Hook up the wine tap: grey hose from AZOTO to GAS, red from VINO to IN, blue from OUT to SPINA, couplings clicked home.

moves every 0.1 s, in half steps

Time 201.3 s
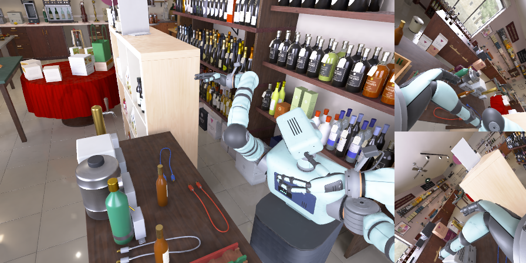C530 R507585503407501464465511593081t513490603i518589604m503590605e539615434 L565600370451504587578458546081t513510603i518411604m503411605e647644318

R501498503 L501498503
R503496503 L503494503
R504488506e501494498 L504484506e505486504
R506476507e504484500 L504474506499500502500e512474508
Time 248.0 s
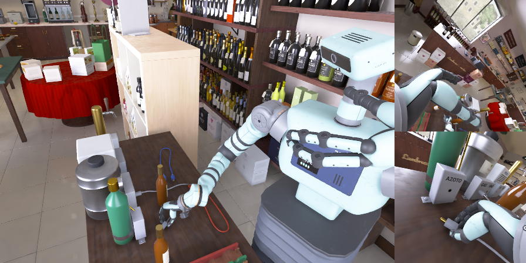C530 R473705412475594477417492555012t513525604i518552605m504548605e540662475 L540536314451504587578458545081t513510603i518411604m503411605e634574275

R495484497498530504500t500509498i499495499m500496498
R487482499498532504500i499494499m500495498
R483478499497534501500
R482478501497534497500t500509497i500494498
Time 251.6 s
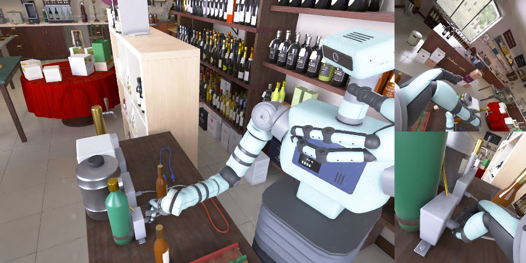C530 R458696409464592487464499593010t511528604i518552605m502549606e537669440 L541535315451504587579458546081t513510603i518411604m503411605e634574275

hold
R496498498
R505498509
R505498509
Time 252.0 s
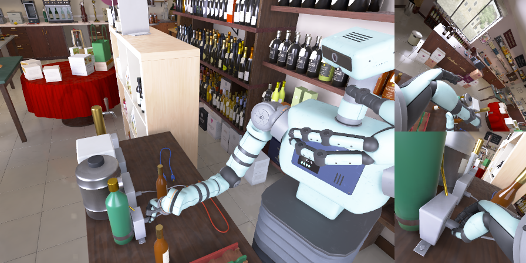C530 R458696409463592486463500593010t512528604i518551605m503548606e538669441 L540535314451504587578458546081t513510603i518411604m503411605e634574275

hold
hold
hold
R503498503t501515495i499490497m501494497
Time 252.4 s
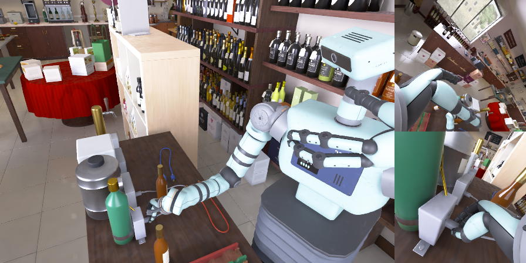C530 R458696409463592486463500593010t512528604i518551605m503548606e539669441 L540536314451504587578458545081t513510603i518411604m503411605e634574275

Rt501517494i499489496m501493497
Rt501509497i500494498m500496498
R503496503t500501500i500500499m499500500
Rt500499500i500501500m500501500
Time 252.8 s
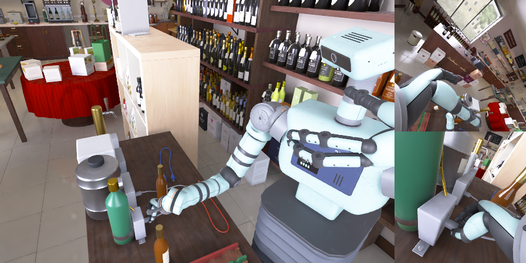C530 R458696409463592486463500593012t512526604i518552605m503549606e539669441 L540536314451504587578458545081t513510603i518411604m503411605e634574275

R505496504t500499500i500502500m500502500
R507490503t500499499i500502500m500502499
R509478504t500498499i500503500m500503500
R509464504t500494500i500506500m500509500
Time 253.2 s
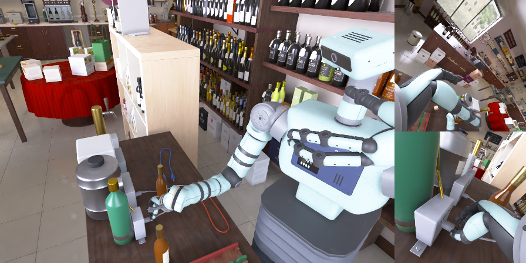C530 R459693410463592486463500593017t512524604i518555605m503552606e540670441 L540535314451504587578458545081t513510603i518411604m503411605e634574275

R507452503501498503500t500496500i500505500e498500495
R501436507504498506500t500497501e492498498
R493418515505496509500e485494495
R484412526503494508500e477490498
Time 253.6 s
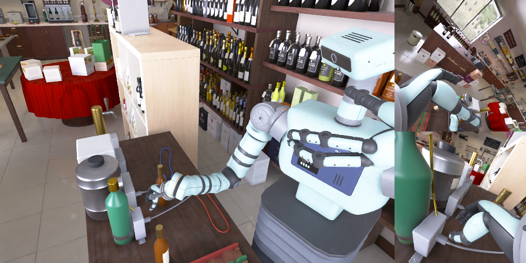C530 R459677412460590487461496592027t512520605i518559605m503559606e539669440 L540535314451504587578458545081t513510603i518411604m503411605e634574275

R472416536504496506500e467486505
R467422542504496506500
R469426543504496506500
R476438537505496504500
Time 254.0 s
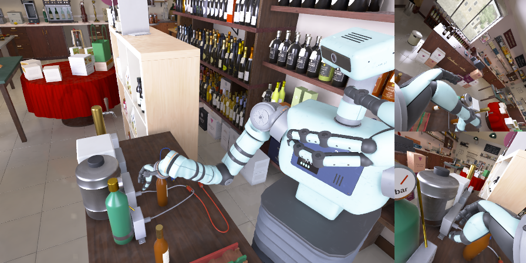C530 R451661421456589488458492590027t512520605i518559605m503559606e531666442 L540535314451504587578458545081t513510603i518411604m503411605e634574275

R483454527505498504500
R492472516
R499486506
hold
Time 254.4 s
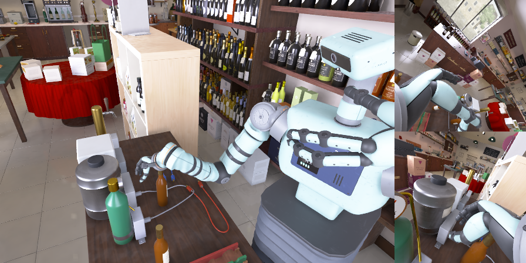C530 R450656424455589489458490590027t512520605i518559605m503559606e528664442 L540535314451504587578458545081t513510603i518411604m503411605e634574275

hold
hold
R501498503
R498498504502498501500
R496498505503494503500
